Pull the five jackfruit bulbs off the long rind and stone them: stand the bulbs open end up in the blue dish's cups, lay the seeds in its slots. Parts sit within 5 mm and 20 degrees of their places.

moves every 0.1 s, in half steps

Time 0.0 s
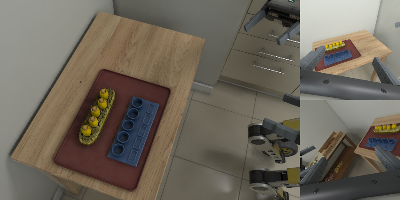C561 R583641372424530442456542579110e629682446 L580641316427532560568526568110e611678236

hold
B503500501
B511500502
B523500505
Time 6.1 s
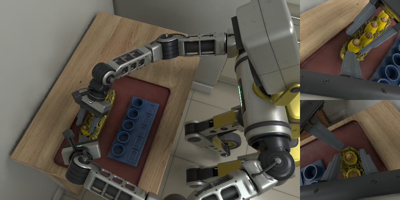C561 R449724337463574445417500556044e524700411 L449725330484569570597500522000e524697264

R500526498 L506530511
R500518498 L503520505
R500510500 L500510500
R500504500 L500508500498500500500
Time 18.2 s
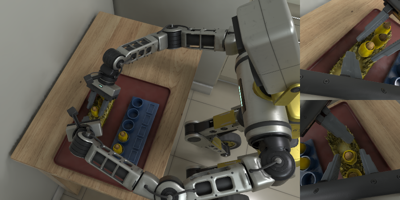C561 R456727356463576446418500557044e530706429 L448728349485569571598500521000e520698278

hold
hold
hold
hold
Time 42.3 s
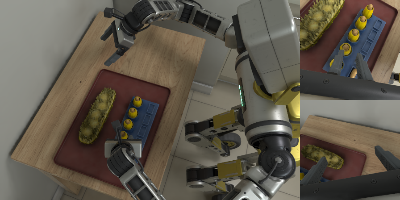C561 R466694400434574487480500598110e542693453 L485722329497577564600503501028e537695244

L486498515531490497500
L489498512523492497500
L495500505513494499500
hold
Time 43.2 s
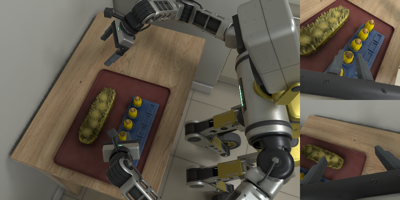C561 R466694400434574487480500598110e542693453 L483722332495564576600500507028e539700243

L500516520
L498514518
L499510512
L501506506
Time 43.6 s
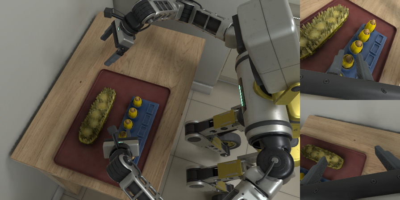C561 R466694400434574487480500598110e542693453 L483725335495564576600500507028e538701245

hold
L500500502
L500500502500500500481
hold
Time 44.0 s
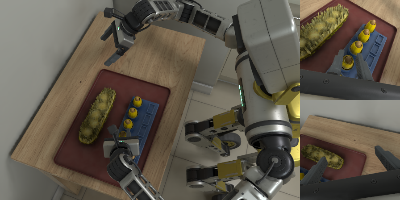C561 R466694400434574487480500598110e542693453 L483725336495564576600500507020e538702245

hold
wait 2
L500500500500500500497
hold
hold
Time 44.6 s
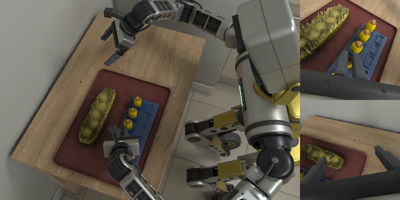C561 R466694400434574487480500598110e542693453 L483725336495564576600500507011e538702245

L500482500
L500464500
L502460498500502502500
L504470499496502501500
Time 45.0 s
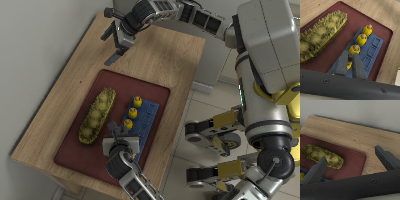C561 R466694400434574487480500598110e542693453 L483719336495565576600500506011e537699245

L513484495485506501500
L526498493475510503500
L535502489466512505500
L539504488464512506500e489458504
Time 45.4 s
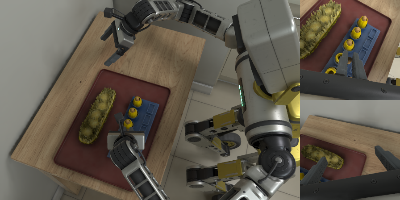C561 R466694400434574487480500598110e542693453 L489718334498578562600504499011e535694246

L540504486464512506500e488462508
L536506487462512504500e484468515
L526512491462514504500
L517518498462514504500
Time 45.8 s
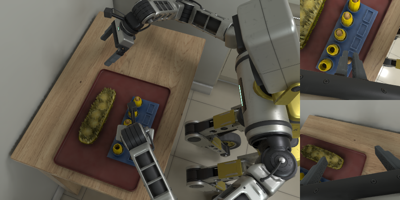C561 R466694400434574487480500598110e542693453 L496720332500594535599505486011e530685251

L508524500462512504500
L504526501462512506500
L502526500464514506500
L502526500464514505500
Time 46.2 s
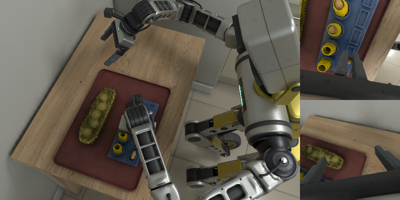C561 R466694400434574487481500598110e542693453 L497725332498599511597504477011e526683259

L502528500462512504500
L502526500464512506500
L500522500470510506500
L500516498479508504500
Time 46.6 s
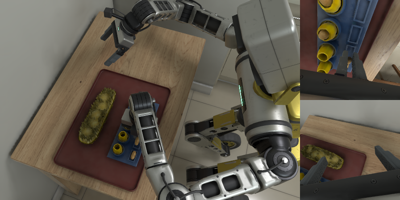C561 R466694400434574487481500598110e542693453 L497731332495599487595501468011e521680269

L500508498487504501500
hold
hold
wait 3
L502502500
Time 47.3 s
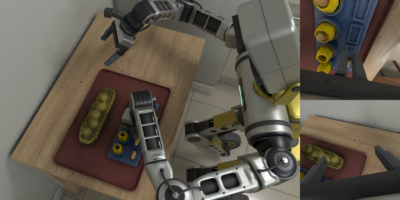C561 R466694400434574487480500598110e542693453 L497731332494598484594500467011e521680271

hold
hold
hold
L500508500
L500516502
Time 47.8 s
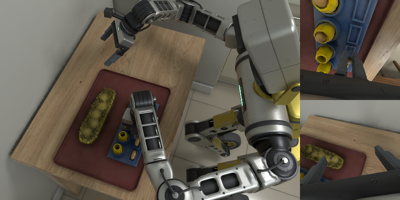C561 R466694400434574487480500598110e542693453 L497732332494599484594500467011e521680271

L500520502
L500518502
L500514500
L500508500500500500511
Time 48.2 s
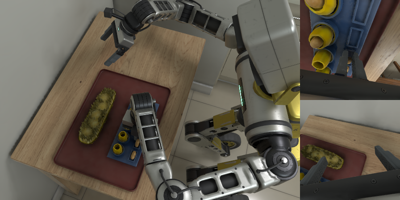C561 R466694400434574487480500598110e542693453 L497736332494599484594500467011e520682272

hold
hold
L502500500
hold
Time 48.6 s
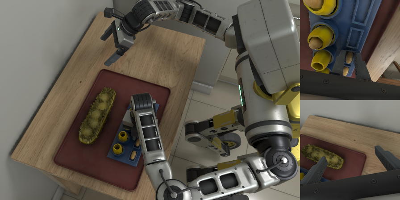C561 R466694400434574487480500598110e542693453 L497736332494599484594500467022e520682272

hold
hold
L500490500502500500500
L500476500504500499506
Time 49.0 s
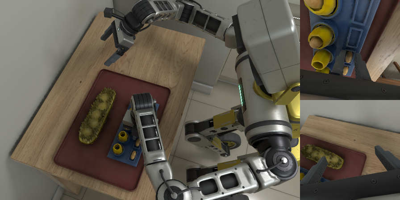C561 R466694400434574487480500598110e542693453 L497735332494599485594500467022e521682271

L498458500515496497500
L498450500525490497500
L498452500531488497500
L498460502536488495500
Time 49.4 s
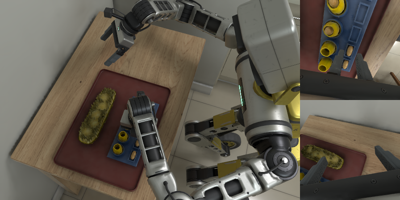C561 R466694400434574487480500598110e542693453 L497725332497600504597504474028e523680264

L494476507536488494500
L489490512536488494500
L486498517538486494500
L484498519538486494500
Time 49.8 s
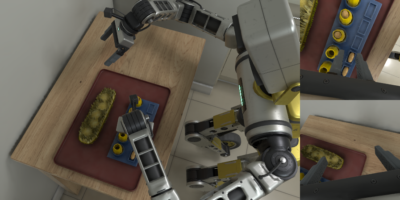C561 R466694400434574487480500598110e542693453 L495722335500595531599505485028e527685256

L484498519536488495500
L484498519538488496500
L484498519538486494500
L484498519538486494500
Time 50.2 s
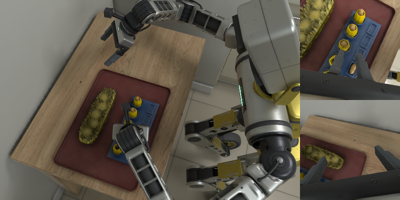C561 R466694400434574487480500598110e542693453 L491722339499583556600504496028e531692251

L484498519536488495500
L484498519536488495500
L486498515531490497500
L490498510523492497500
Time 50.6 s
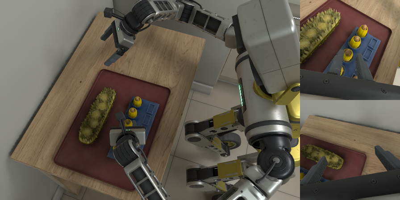C561 R466694400434574487480500598110e542693453 L488721343496567574600501505028e535699248

L495498505513496499500
L498500502504498499500
hold
hold
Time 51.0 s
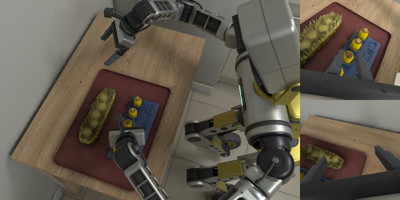C561 R466694400434574487480500598110e542693453 L487721343495564577600500507028e536701247

L500508508
L501514516
L498516520
L499514516
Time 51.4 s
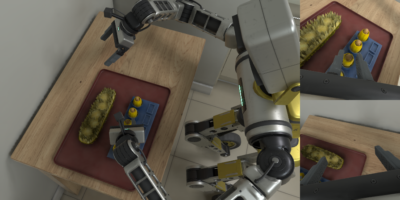C561 R466694400434574487480500598110e542693453 L487724346495564577600500506028e535702249

L499510512
L498506508
L499504504
hold
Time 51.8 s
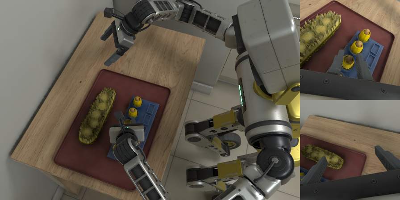C561 R466694400434574487480500598110e542693453 L487725348495564577600500506028e534703250

hold
L500498500500500500481
hold
hold
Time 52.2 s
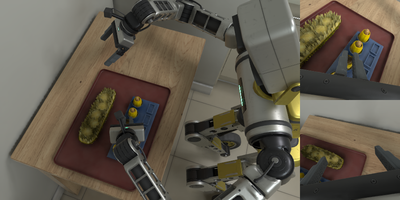C561 R466694400434574487480500598110e542693453 L487725348495564577600500507012e534703250

L500500500
hold
L500500500500500500497
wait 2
L500482500
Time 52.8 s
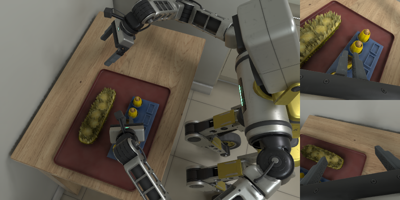C561 R466694400434574487480500598110e542693453 L487725348495564577600500507011e534703250

L500466500
L502462500498502502500
L504470499496502501500e492472500
L515482495485504501500e492470500
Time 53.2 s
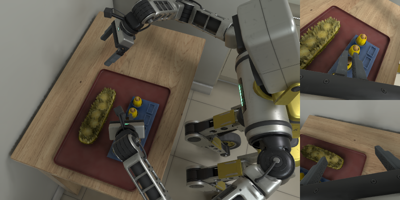C561 R466694400434574487480500598110e542693453 L487718348495565575600500506011e533699250

L526496491475508503500e489468506
L535502491466512505500
L537504488464514506500
L540504486464514506500
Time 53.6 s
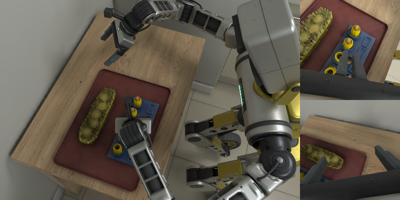C561 R466694400434574487480500598110e542693453 L494718346498581559600504497011e530691252

L537506488462512504500
L528512494462512504500
L515520495462512504500
L507524497462514504500
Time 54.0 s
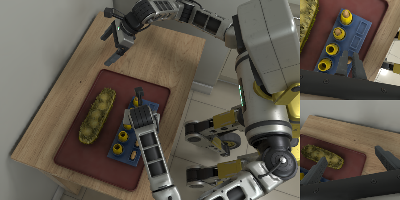C561 R466694400434574487480500598110e542693453 L500720344500594535599505487011e526685259

L504524501464514506500
L502526502464512506500
L502528500462512506500
L502528500462514504500
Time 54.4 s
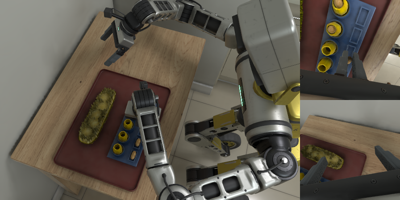C561 R466694400434574487481500598110e542693453 L501726344498600507597504476011e521680271

L502526500464512505500
L500522500470510506500
L502516500479508504500
L500508500489504502500
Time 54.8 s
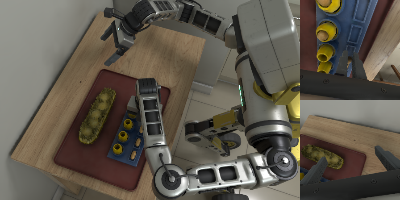C561 R466694400434574487481500598110e542693453 L501731344495599485595500467011e518678281

hold
L500500500
L500500500500500500500
L500502500
L502510500
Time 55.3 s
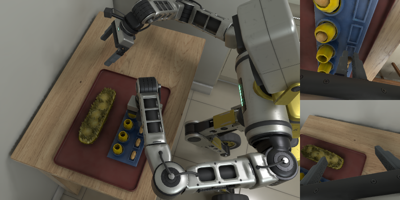C561 R466694400434574487480500598110e542693453 L501732344494598484594500467011e518678282

L502518500
L500520500
L500518500
L500512500
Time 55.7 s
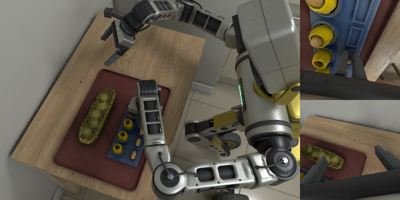C561 R466694400434574487480500598110e542693453 L501736344494598484594500467011e518680282

L500508500500500500511
hold
hold
hold
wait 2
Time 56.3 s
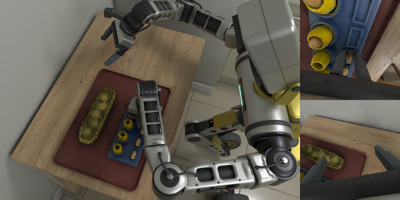C561 R466694400434574487480500598110e542693453 L501736344494598484594500467022e518681282

L500490500
L500476500504500499506
L500460502515496497500
L500450500525492497500
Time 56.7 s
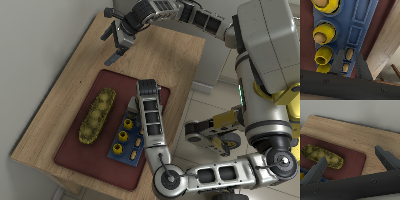C561 R466694400434574487480500598110e542693453 L501731344495599488595501468028e519679280

L500452500532488495500
L498460502536486494500
L492478507538486494500
L489490512536488495500
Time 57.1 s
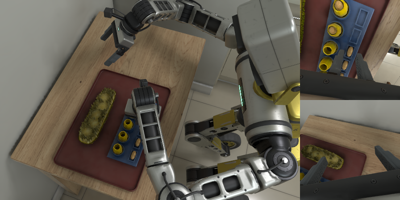C561 R466694400434574487480500598110e542693453 L501723345499599514597505478028e521681268

L486496517536488495500
L485498521538488494500
L484498519538488494500
L484498519536486495500
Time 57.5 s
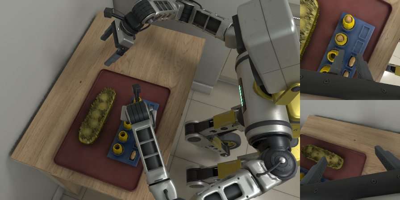C561 R466694400434574487480500598110e542693453 L497722349500591541599505488028e525688261

L484498519536486495500
L484498519538488494500
L484498519538488494500
L484498519536488495500
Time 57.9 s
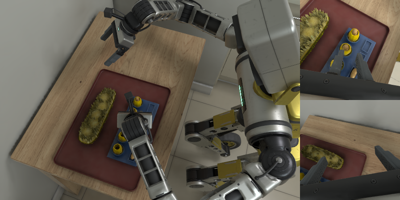C561 R466694400434574487480500598110e542693453 L494722353498577564600503500028e529696256

L488498516529490496500
L492498510523492497500
L494498507515494499500
hold
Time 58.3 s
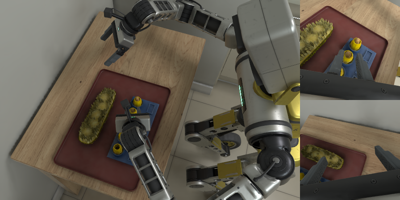C561 R466694400434574487480500598110e542693453 L492721355495564576600500506028e531702253

L500502500500500500500
hold
L500502500
L498506508
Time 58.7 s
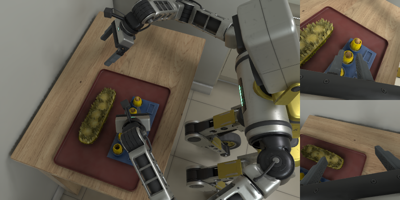C561 R466694400434574487480500598110e542693453 L492721355495564576600500506028e532702253

L499514516
L498516518
L499512516
L500510510
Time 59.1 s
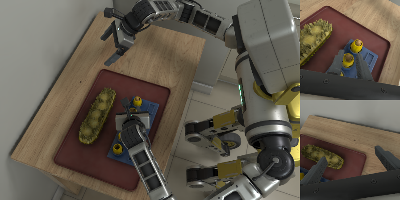C561 R466694400434574487480500598110e542693453 L491724359495564576600500506028e530703256

L498508508
hold
hold
hold
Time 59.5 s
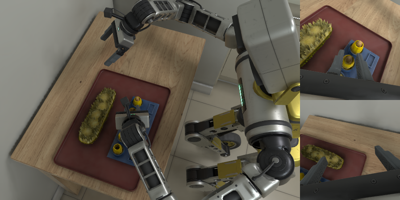C561 R466694400434574487480500598110e542693453 L491725360495564576600500506028e530703257

L502500500500500500481
hold
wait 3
L500500500500500500497
hold
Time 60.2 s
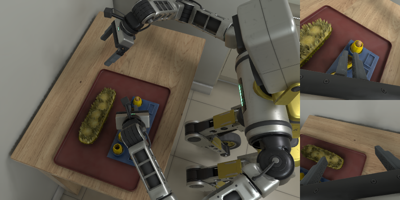C561 R466694400434574487480500598110e542693453 L491725360495564576600500506011e530703257

hold
L500482500
L500464500
L500460500498500500500
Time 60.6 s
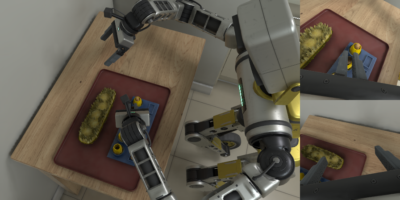C561 R466694400434574487480500598110e542693453 L491720360495564576600500506011e529702257

L504468499496502501500
L515482495485506501500
L526496491475510503500e485460511
L533502489466512505500
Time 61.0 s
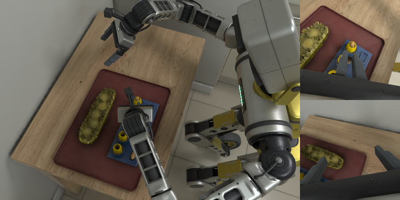C561 R466694400434574487480500598110e542693453 L495717358498574567600502501011e527696258

L539504488464512506500
L539506488464512506500
L537506488462512504500
L526512491462514504500
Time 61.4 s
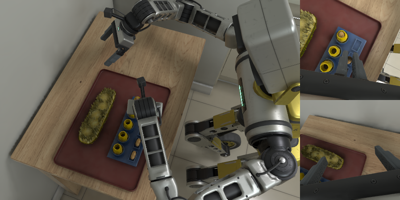C561 R466694400434574487480500598110e542693453 L503719356500590544599505491011e524687263

L517518496462514504500
L508524500462512504500
L504526501464512506500
L502526500464514506500
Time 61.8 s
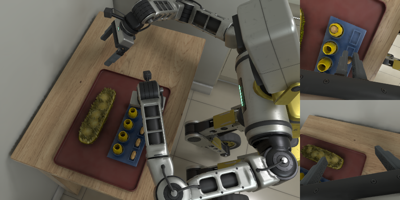C561 R466694400434574487481500598110e542693453 L505724356499598518598505479011e520681274

L500526500462514506500
L500528500462512506500
L502526500464512505500
L502522500471510504500
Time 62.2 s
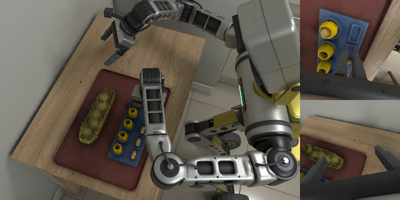C561 R466694400434574487481500598110e542693453 L505730356496599488595501469011e518677291

L500516500479508504500
L500508498489504502500
L500502500496502501500
hold
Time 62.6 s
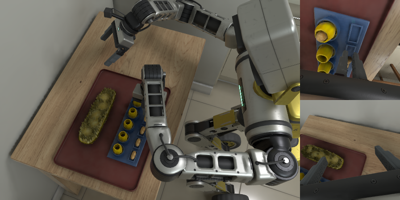C561 R466694400434574487480500598110e542693453 L505731356494598483594500466011e518677293

hold
L502510500
L502518500
L502522500
